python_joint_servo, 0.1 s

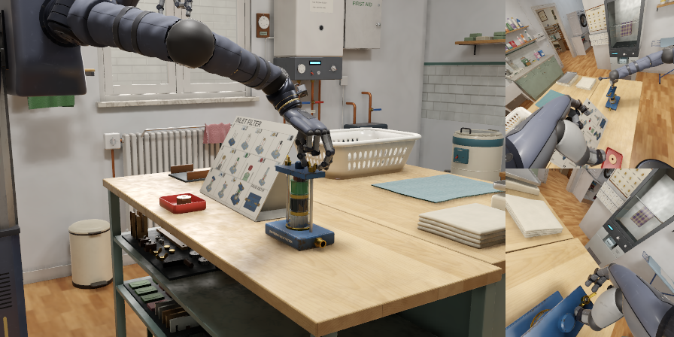R joints 60 68 -77 91 41 -82 102, 524 -519 206, -1 0 -100, 31 -95 0, 41, tips 22 19 124, 24 77 126, 4 73 124, -10 40 66, -22 39 59. L joints 95 28 -53 105 100 -85 40, 426 -8 592, -26 -23 -94, -67 75 0, 47, tips 15 -4 125, 15 -89 126, 6 -43 74, -10 -40 66, -21 -39 59. Torso joints 926. Camera -323 -1483 436, 56 81 -19, 82 -57 0
right.servo_j([1.054, 1.191, -1.341, 1.596, 0.723, -1.434, 1.789])
right.gripper.move(0.041)
right.move_thumb(0.022, 0.019, 0.124)
right.move_index(0.024, 0.077, 0.126)
right.move_middle(0.004, 0.073, 0.124)
right.move_ring(-0.010, 0.040, 0.066)
right.move_little(-0.022, 0.039, 0.059)
left.servo_j([1.651, 0.497, -0.927, 1.826, 1.741, -1.486, 0.691])
left.gripper.move(0.047)
left.move_thumb(0.015, -0.004, 0.125)
left.move_index(0.015, -0.089, 0.126)
left.move_middle(0.006, -0.043, 0.074)
left.move_ring(-0.010, -0.040, 0.066)
left.move_little(-0.021, -0.039, 0.059)
torso.move(0.926)

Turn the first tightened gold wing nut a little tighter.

right.servo_j([1.086, 1.206, -1.316, 1.624, 0.745, -1.465, 1.735])
right.gripper.move(0.060)
right.move_thumb(0.036, 0.007, 0.122)
right.move_index(0.024, 0.084, 0.126)
right.move_middle(0.002, 0.085, 0.124)
right.move_little(-0.021, 0.039, 0.060)
left.servo_j([1.648, 0.497, -0.928, 1.820, 1.740, -1.485, 0.684])
left.move_index(0.015, -0.088, 0.126)
left.move_ring(-0.010, -0.041, 0.066)
left.move_little(-0.021, -0.040, 0.059)
